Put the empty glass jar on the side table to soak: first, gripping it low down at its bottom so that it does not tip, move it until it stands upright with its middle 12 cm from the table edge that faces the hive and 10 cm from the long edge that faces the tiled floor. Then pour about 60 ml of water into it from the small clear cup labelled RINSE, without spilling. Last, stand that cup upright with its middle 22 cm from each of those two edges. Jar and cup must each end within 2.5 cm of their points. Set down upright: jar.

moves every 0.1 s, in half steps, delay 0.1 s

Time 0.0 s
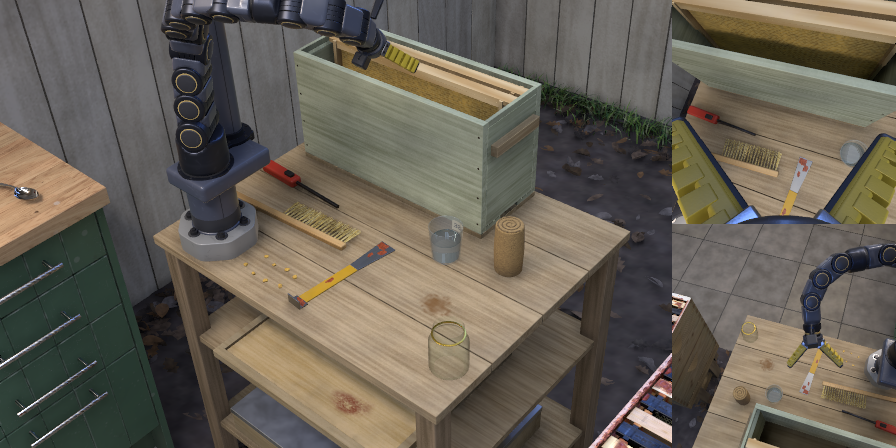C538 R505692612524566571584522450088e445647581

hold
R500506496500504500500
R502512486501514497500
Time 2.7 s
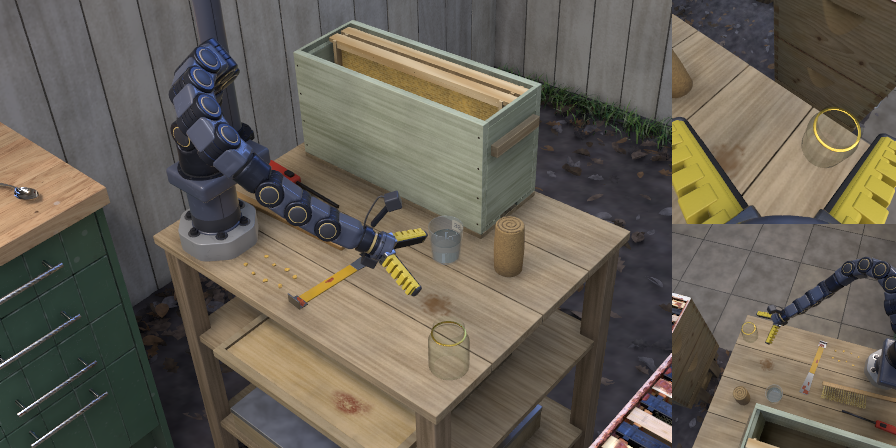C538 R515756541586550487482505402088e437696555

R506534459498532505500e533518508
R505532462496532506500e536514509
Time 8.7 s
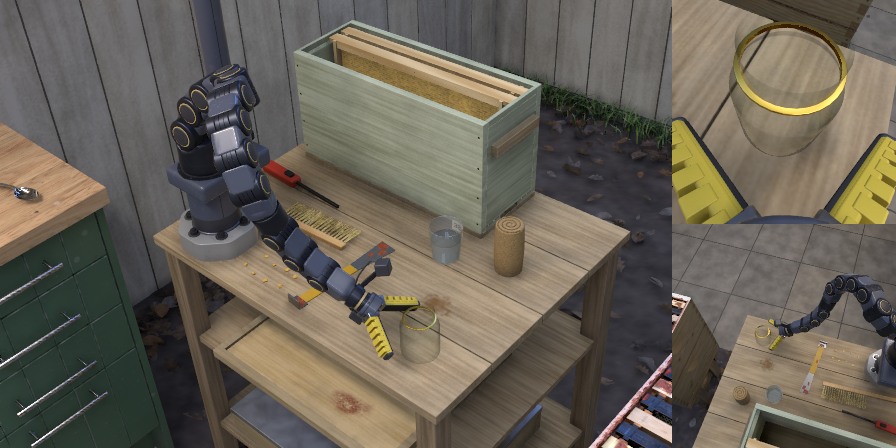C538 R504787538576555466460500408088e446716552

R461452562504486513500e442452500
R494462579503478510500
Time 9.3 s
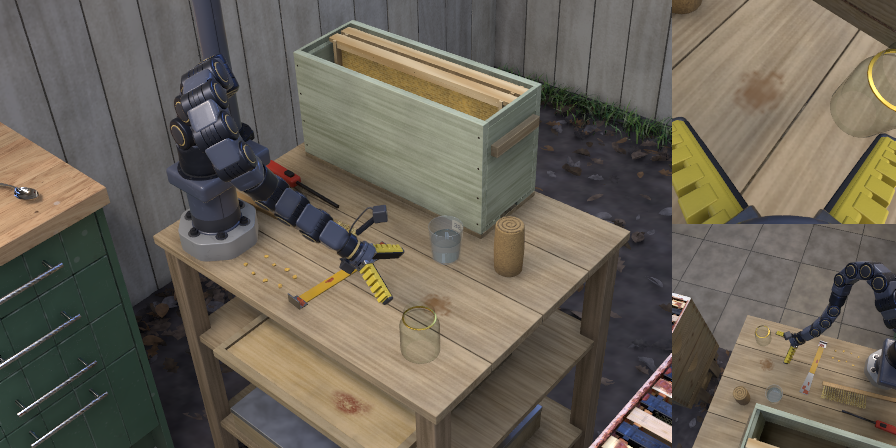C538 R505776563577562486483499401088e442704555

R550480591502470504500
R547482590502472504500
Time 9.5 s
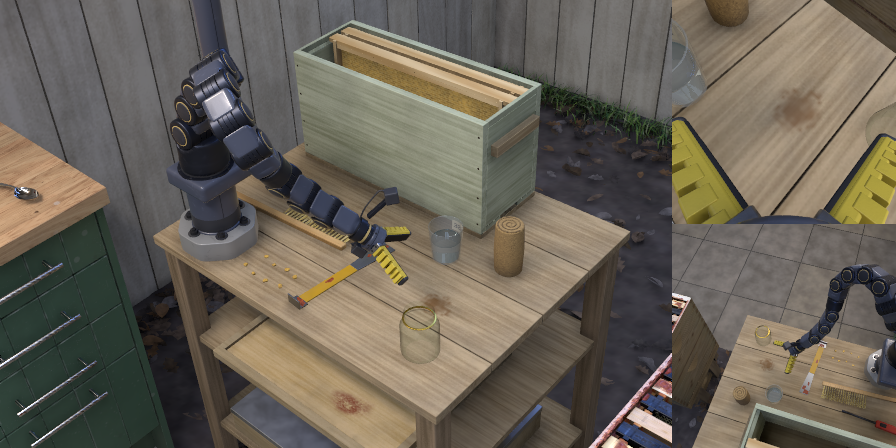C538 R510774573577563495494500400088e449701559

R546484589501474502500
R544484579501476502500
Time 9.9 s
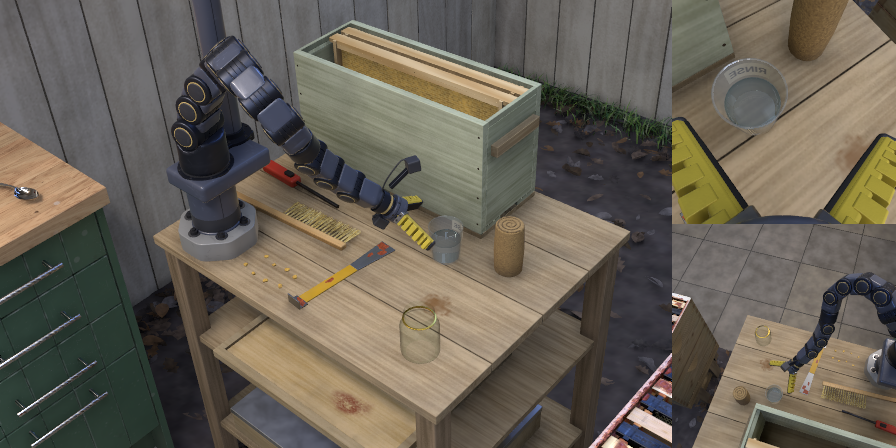C538 R520770592575565510513500401088e462696568

R513494527500492500500
R506498513500496500500
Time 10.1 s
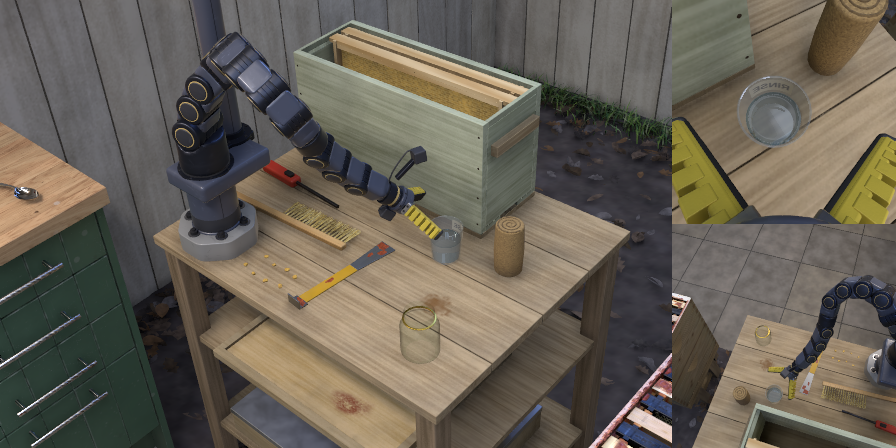C538 R522769596575565514519500402088e465695571

hold
hold
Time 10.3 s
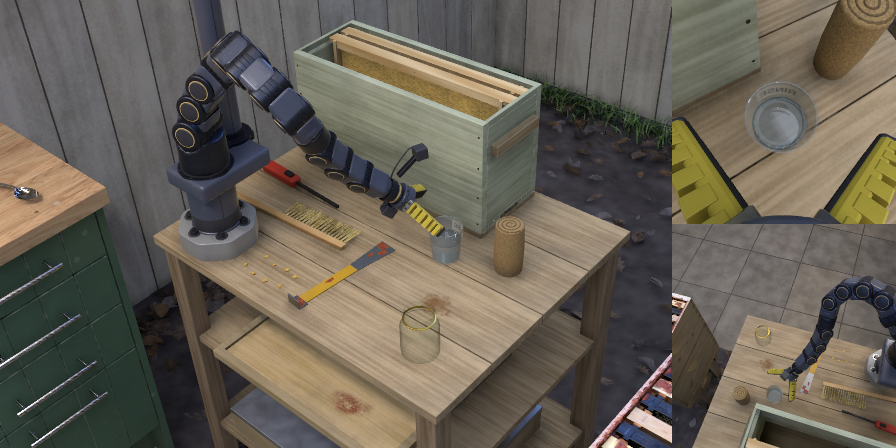C538 R523769597574565515520500402088e466694572

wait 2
R502502499501500497500
R502508499502500495500
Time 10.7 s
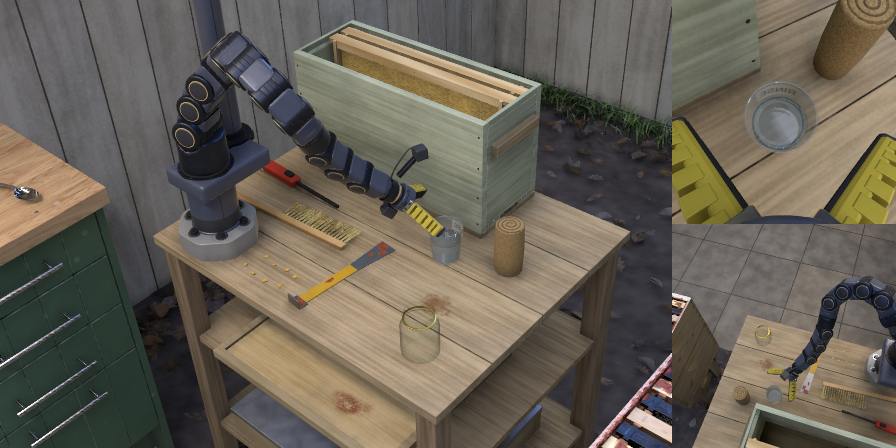C538 R523769597574565515520500402088e466695572

R505524502502500490500
R511540504501500488500
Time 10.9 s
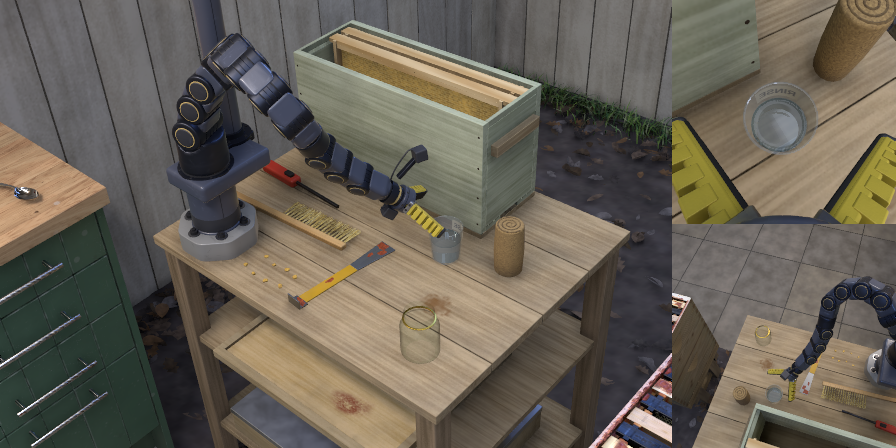C538 R523770597576563516520500402088e466697571

R513556504503500492500
R514564506502500495500
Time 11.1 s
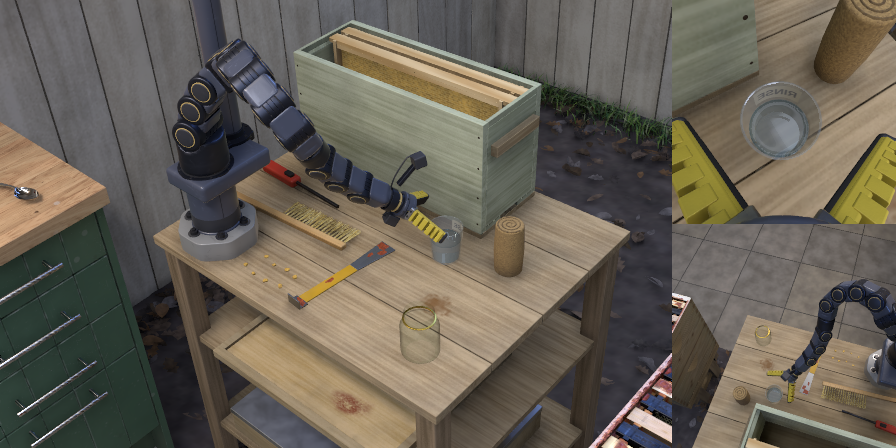C538 R524774597578560516520500402088e466703570

R513560504
R513550503
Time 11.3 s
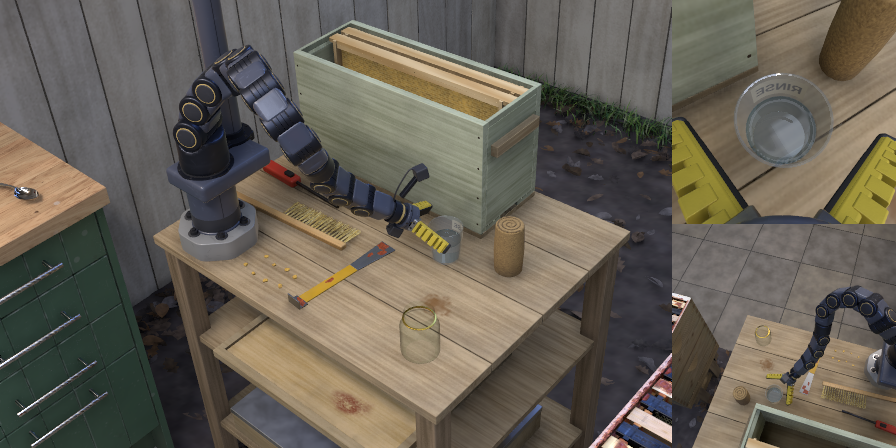C538 R526782598580558516520500402088e469710571

R508538503
R505522502
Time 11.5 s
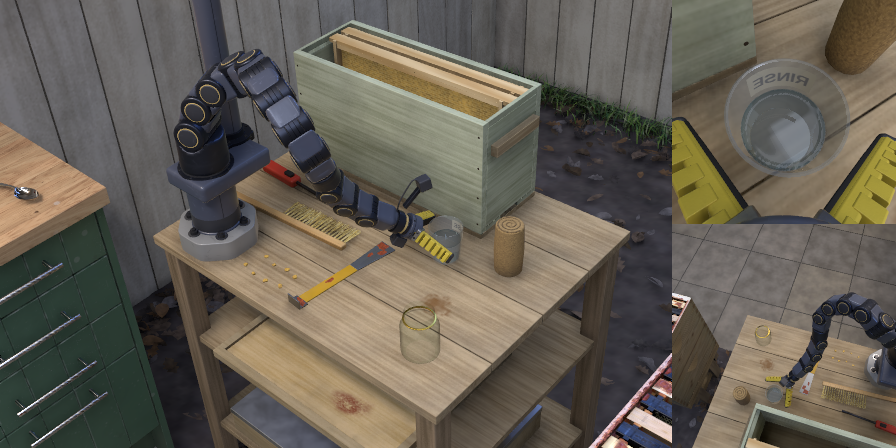C538 R527787598580558516520500402088e472715572

R503508501
R500502500
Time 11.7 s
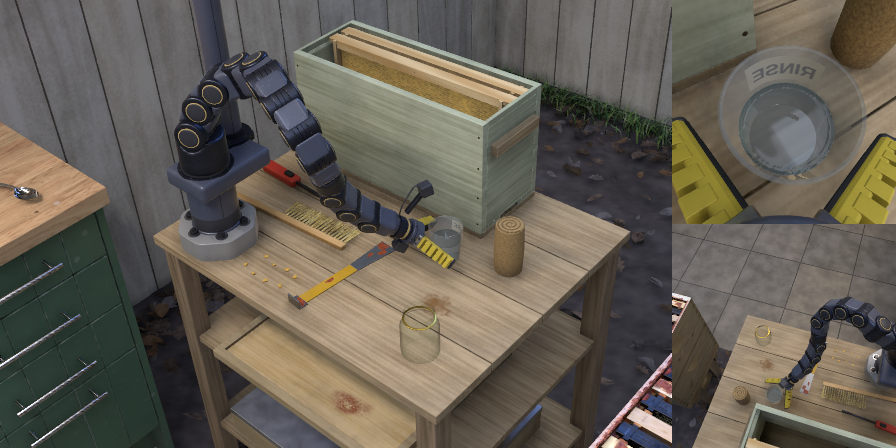C538 R528790598580558516520500402088e474717573

hold
hold
R500500500500500500466
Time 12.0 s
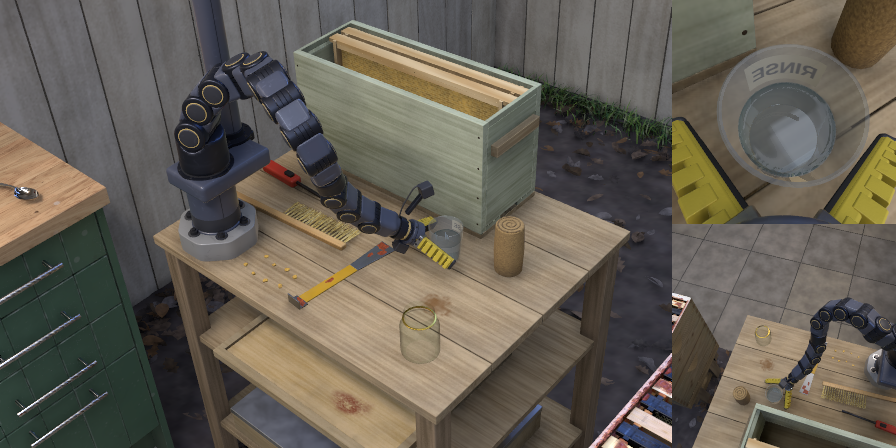C538 R528790598580558516520500402088e474717574

hold
hold
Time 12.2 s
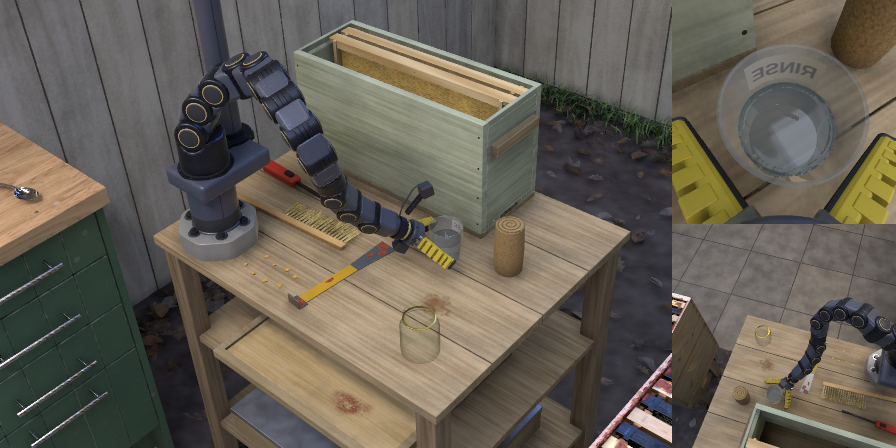C538 R528790598580558516519500402084e474717574

hold
R500500500500500500492
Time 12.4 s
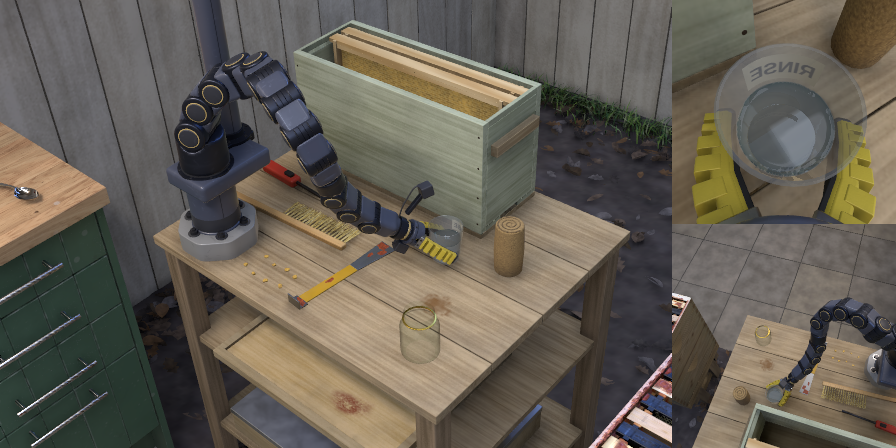C538 R528790598580558516520500402058e474717574

hold
R500498500500500500490
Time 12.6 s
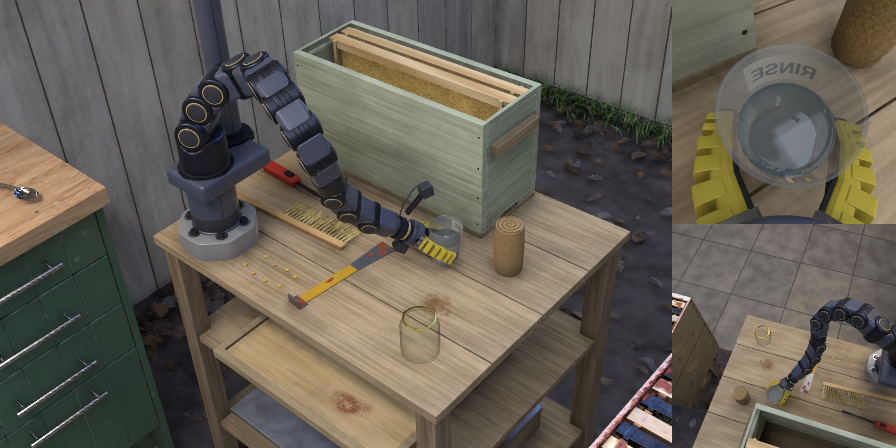C538 R528790598580558516520500402057e474717574

R499494498
R499486498
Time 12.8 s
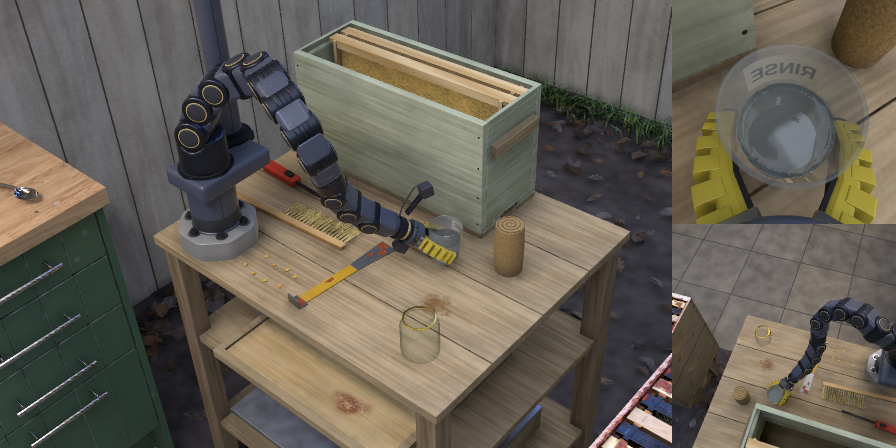C538 R528790598580558516520500402057e474717574

R500470496
R498456492
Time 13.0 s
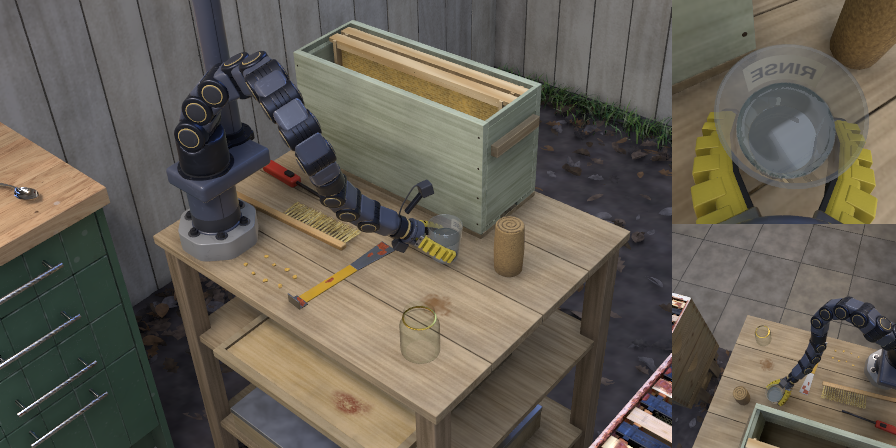C538 R528789598580558516520500402057e473716573

R496444482500504500500
R493438472500506500500
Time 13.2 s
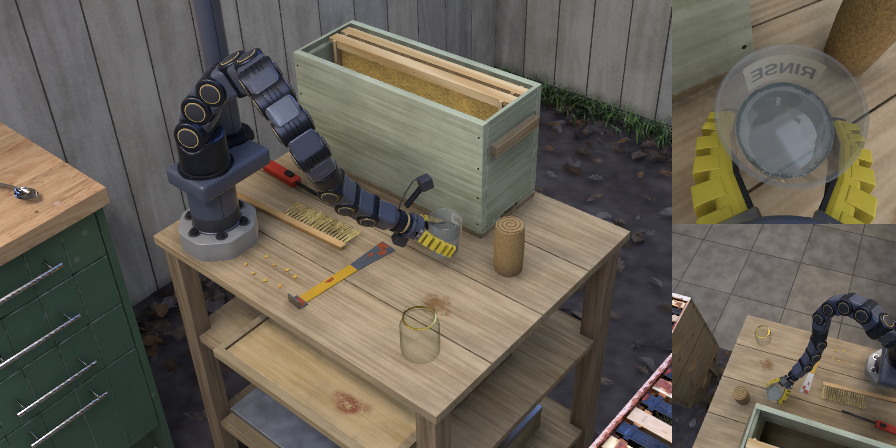C538 R528784597580558516519500402057e470712572

R490442458500510500500
R487454442500516500500
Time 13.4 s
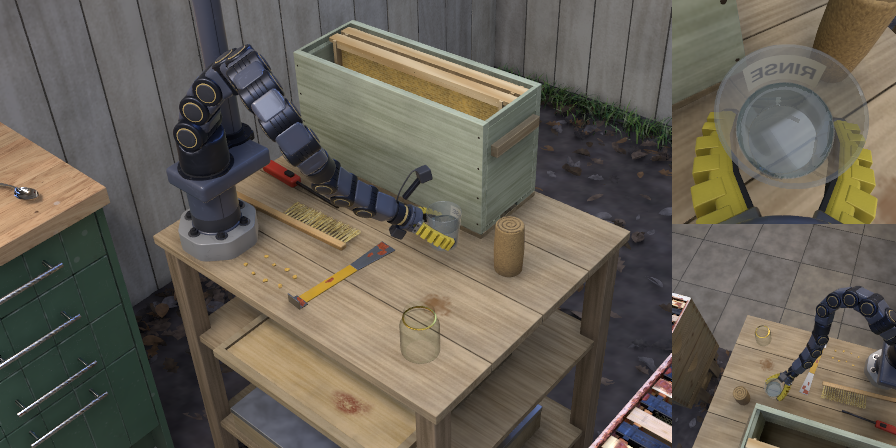C538 R527777594580558514517500401057e466707569

R483466430500520500500
R482478424500520500500
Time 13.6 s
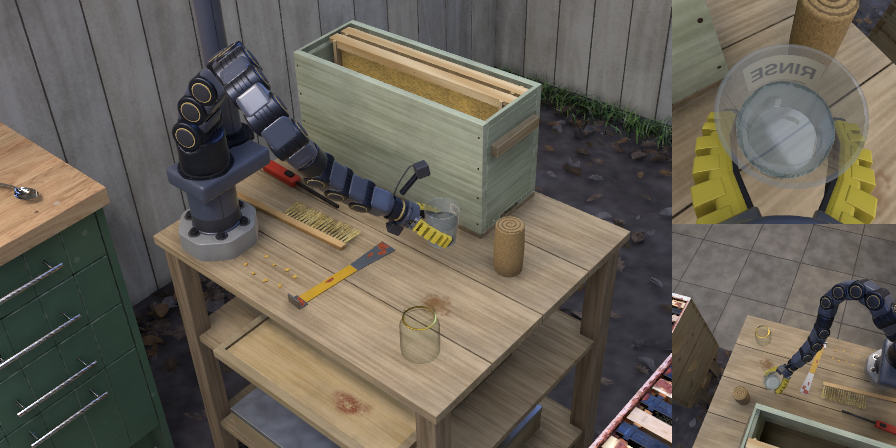C538 R526772588581558509511500401057e462703567

R482484424500522500500
R484486423500522500500
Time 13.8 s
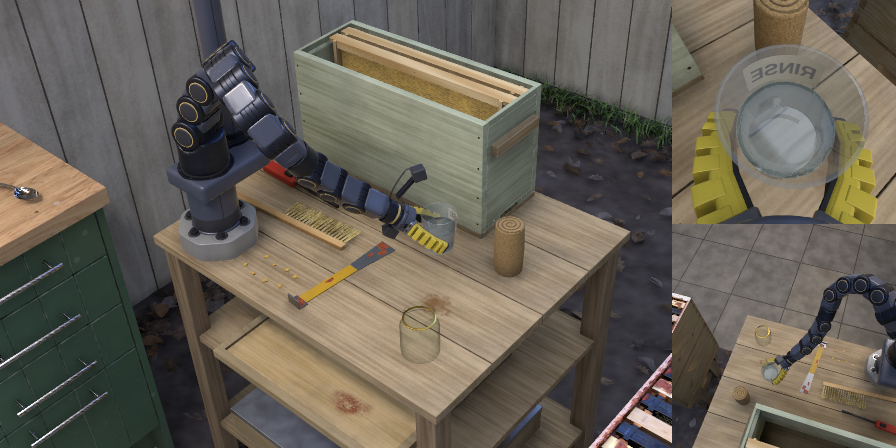C538 R524769580581558503504500400057e458700564

R484486423500522500500
R485484429500522500500
